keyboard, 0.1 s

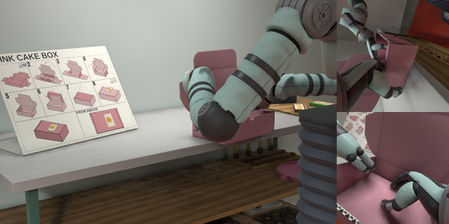R 184 369 1560, -42 86 -29, -68 -9 73, 40, tips 15 16 104, 18 69 105, 4 68 104. L 94 347 1501, -37 82 44, -77 0 -64, 26, tips 12 -20 104, 18 -59 105, 4 -59 105. Base. Camera 385, 0 20 98, 100 2 0

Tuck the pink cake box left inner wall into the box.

R> z6 L> a2 f2 w2 i2 j2
